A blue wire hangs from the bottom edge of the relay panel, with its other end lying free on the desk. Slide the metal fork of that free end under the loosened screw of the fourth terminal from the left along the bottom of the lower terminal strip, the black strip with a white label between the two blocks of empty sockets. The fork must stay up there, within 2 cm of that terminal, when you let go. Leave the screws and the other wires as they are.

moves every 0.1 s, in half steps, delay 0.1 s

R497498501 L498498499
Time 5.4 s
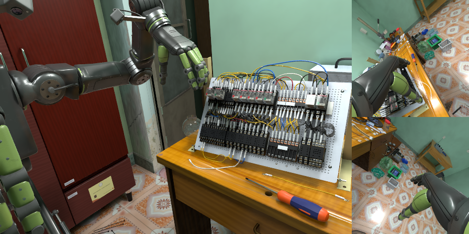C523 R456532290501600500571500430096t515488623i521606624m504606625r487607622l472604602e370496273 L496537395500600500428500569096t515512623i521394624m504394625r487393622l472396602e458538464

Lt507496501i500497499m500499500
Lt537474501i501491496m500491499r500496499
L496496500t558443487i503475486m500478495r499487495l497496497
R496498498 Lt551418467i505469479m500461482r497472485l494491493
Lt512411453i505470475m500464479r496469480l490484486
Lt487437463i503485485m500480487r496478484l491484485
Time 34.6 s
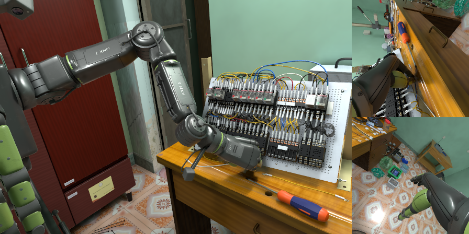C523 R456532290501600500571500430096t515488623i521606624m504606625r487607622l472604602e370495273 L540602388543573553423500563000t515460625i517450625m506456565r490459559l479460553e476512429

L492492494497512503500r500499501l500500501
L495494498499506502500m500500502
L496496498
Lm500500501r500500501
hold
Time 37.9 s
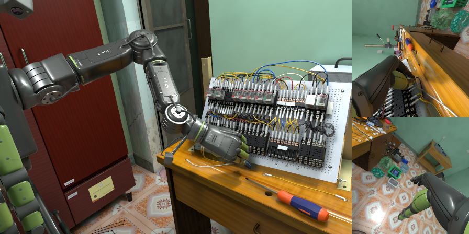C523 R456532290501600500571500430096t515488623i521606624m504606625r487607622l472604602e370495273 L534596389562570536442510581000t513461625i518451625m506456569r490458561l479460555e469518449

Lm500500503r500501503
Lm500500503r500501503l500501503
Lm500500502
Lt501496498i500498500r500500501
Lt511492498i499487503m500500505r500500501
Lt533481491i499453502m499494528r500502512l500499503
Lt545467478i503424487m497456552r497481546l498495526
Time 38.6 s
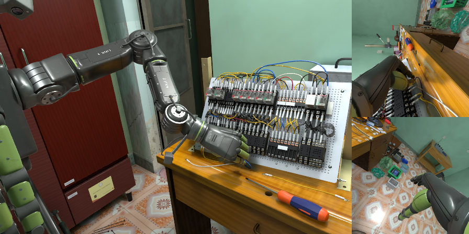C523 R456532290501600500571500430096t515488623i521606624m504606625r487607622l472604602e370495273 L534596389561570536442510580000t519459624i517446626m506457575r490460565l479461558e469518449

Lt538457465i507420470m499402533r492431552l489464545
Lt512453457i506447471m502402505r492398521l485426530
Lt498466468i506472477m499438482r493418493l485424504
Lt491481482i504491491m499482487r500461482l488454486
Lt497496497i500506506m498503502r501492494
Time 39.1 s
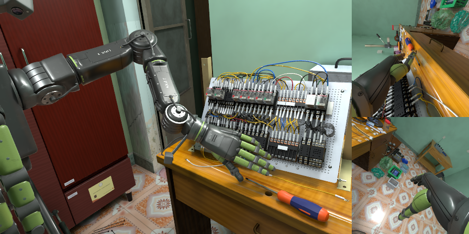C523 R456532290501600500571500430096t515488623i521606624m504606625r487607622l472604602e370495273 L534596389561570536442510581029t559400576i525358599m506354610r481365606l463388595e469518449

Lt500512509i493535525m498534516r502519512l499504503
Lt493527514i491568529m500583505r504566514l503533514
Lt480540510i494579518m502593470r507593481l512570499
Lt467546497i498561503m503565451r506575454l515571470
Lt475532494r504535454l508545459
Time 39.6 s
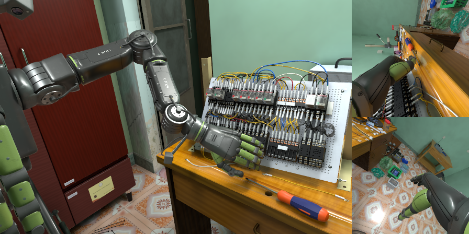C523 R456532290501600500571500430096t515488623i521606624m504606625r487607622l472604602e370495273 L534596389561570536442510580000t543429588i516430629m505446603r487444606l473435601e469518449

Lt485517495i500511497m501504484l505512469
Lt494503496i501505499m500501495r500501493l504501491
Lt498502498i500502500r500500495l501500495
L497498501501500498500t498503499i500502499r500499495l501499497
L497500503502498496500t499502499
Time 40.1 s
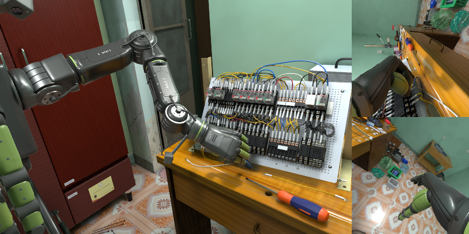C523 R456532290501600500571500430096t515488623i521606624m504606625r487607622l472604602e370495273 L534596389562570536442510580000t522454580i517450625m506457575r490461568l478462561e469518449

L498500504t499501500i500501500
L499500502501500498500
L498500504502500496500
L498500504502498496500
L497500503
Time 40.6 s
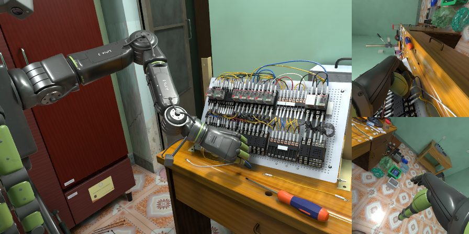C523 R456532290501600500571500430096t515488623i521606624m504606625r487607622l472604602e370495273 L535597390563568538441511580000t521456580i517453624m506457575r490460566l478461559e469518448

L497500503503498497500
L498500504
L499500502502500496500
L499500502502498496500
L497500503
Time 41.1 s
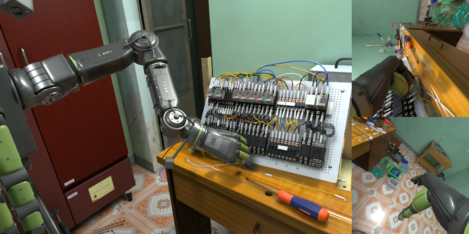C523 R456532290501600500571500430096t515488623i521606624m504606625r487607622l472604602e370495273 L535598391564566540440510579000t521456580i517453624m506457575r490460566l478461559e470518447

L498498504501500498500
L498500504503500497500
L499500502503498497500
L497500501
L497500503501498498500
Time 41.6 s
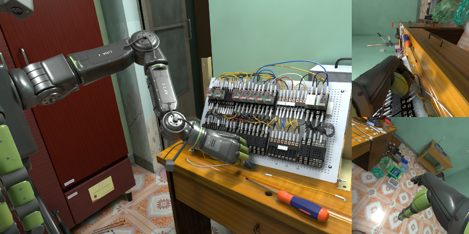C523 R456532290501600500571500430096t515488623i521606624m504606625r487607622l472604602e370495273 L535598392565564542439510579000t521456580i517453624m506457575r490460566l478461559e471518446

L498500505502498496500
L500502504
L502504505
L502502505
L501502507
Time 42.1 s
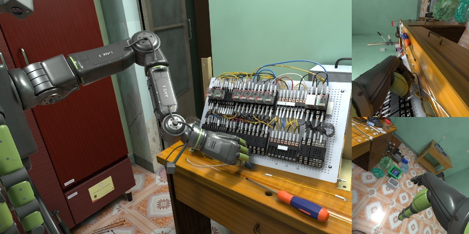C523 R456532290501600500571500430096t515488623i521606624m504606625r487607622l472604602e370495273 L535599393565562543439510578000t521456580i517453624m506457575r490460566l478461559e471519445

L503504508
L503504508
L503504508
L501504507
L500502504
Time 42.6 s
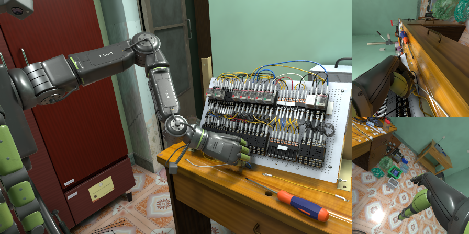C523 R456532290501600500571500430096t515488623i521606624m504606625r487607622l472604602e370495273 L537601395565562543439510578000t521456580i517453624m506457575r490460566l478461559e471520446

hold
L499498502
L501498503
L501500503
L499500502
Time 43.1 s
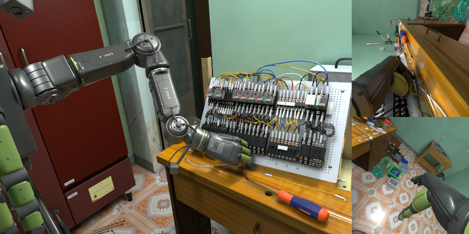C523 R456532290501600500571500430096t515488623i521606624m504606625r487607622l472604602e370495273 L537602396565562543439510578000t521456580i517453624m506457575r490460566l478461559e471520446

L499500502
L500500504
hold
L499500502
L499500502
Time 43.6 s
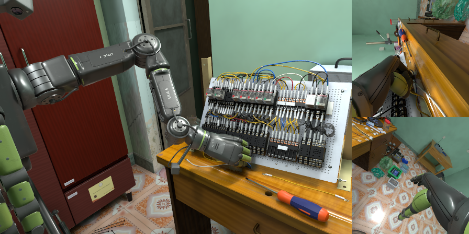C523 R456532290501600500571500430096t515488623i521606624m504606625r487607622l472604602e370495273 L538603396566562543439510578000t521456580i517453624m506457575r490460566l478461559e471521446

L500500504
L497498501
Li500498501
Lt500501500
hold
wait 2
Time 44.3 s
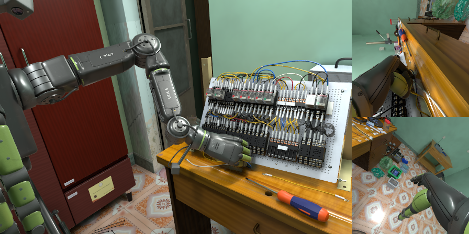C523 R456532290501600500571500430096t515488623i521606624m504606625r487607622l472604602e370495273 L538603396565562543439510578000t521456580i517452625m506457575r490460566l478461559e471521446

L499498497500502500500t499500500
L499498493500506500500
L500498491499510502500
L501498492497510501500i499498501
L500496489497510501500t501500500
L500496489499512502500
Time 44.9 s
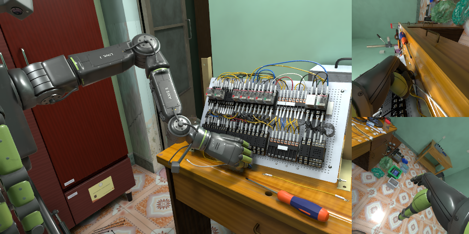C523 R456532290501600500571500430096t515488623i521606624m504606625r487607622l472604602e370495273 L538603394568563538444511582000t521456580i517453624m506457575r490460566l478461559e470521447

L500498489499512502500
L500498491499512502500
L498496490497512503500
L498496490497512503500
L498498490499512502500
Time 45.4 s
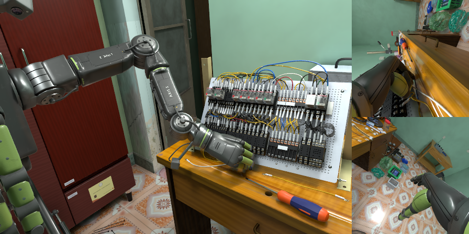C523 R456532290501600500571500430096t515488623i521606624m504606625r487607622l472604602e370495273 L539603391570565529454510588000t521456580i517453624m506457575r490460566l478461559e469522450

L498498490499514502500i499496501
L496498489499512502500
L496498489499510502500
L495498491499510502500i499495502
L495496491499510502500
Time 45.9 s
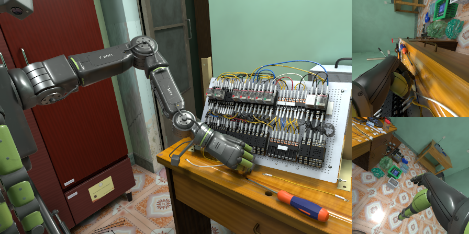C523 R456532290501600500571500430096t515488623i521606624m504606625r487607622l472604602e370495273 L539603388572567521463510592000t521456580i517453624m506457575r490460566l478461559e468523452

L496498494499506502500
Li499496501
hold
hold
L493490501497496501500i499498501
L489482504498490504500
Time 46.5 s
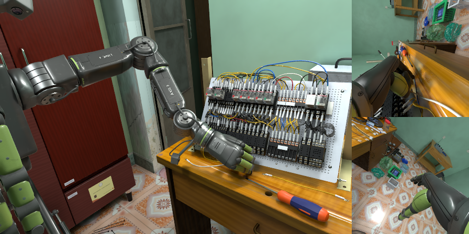C523 R456532290501600500571500430096t515488623i521606624m504606625r487607622l472604602e370495273 L538603388571567519465510593000t521456580i517451625m506457575r490460566l478461559e467523453

L489478504498482505500
L487480505498474505500i500501500
L488486508498472505500i500502499
L491490509498474505500i500503499
L495492506498478505500
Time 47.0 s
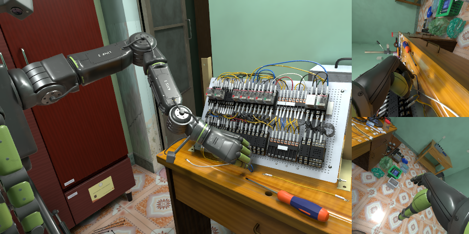C523 R456532290501600500571500430096t515488623i521606624m504606625r487607622l472604602e370495273 L536599390563572531447510584000t521456580i517452624m506457575r490460566l478461559e468518450

L496494505498484504500i500498501
L497494503499492502500i500499500
Li500499500
hold
Li500501500
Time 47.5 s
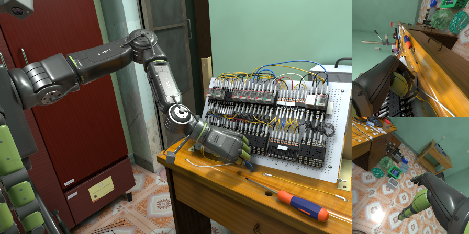C523 R456532290501600500571500430096t515488623i521606624m504606625r487607622l472604602e370495273 L535598391558574536439510578000t521456580i517453624m506457575r490460566l478461559e469517449

hold
Li500501500
L498498499501500498500i500499500
L501504503505498494500
L504512506507498490500
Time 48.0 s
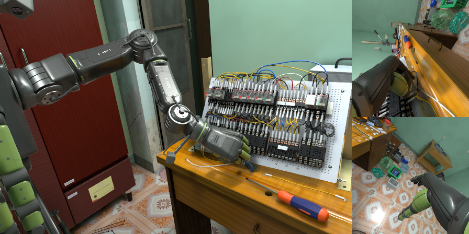C523 R456532290501600500571500430096t515488623i521606624m504606625r487607622l472604602e370495273 L535599391558573536439510578000t521456580i518454624m506457575r490460566l478461559e470517447

L509514510508500488500i500498501
L512510512509500489500i500498501
L511506509506498492500
L508500506
L503498503
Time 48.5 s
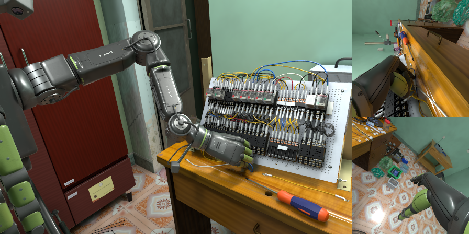C523 R456532290501600500571500430096t515488623i521606624m504606625r487607622l472604602e370495273 L538602393564565542438511578000t521456580i518453624m506457575r490460566l478461559e472519444

hold
hold
hold
L499496502
L503496503
L505496502
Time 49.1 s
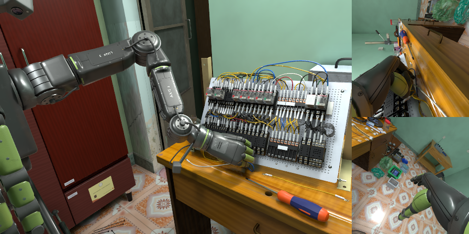C523 R456532290501600500571500430096t515488623i521606624m504606625r487607622l472604602e370495273 L539602394564565541439511578000t521456580i518452625m506457575r490460566l478461559e472519444

L504498502i499500500
L500500500i499499500
L500502500
L500502500
L497504501
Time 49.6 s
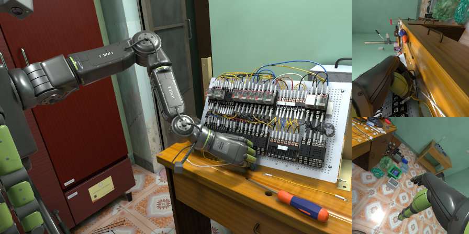C523 R456532290501600500571500430096t515488623i521606624m504606625r487607622l472604602e370495273 L540602394564565541439511578000t521456580i518454624m506457575r490460566l478461559e472519443

L497504501
L498498499i499497501
L497496501
Li499496501
Li499496501
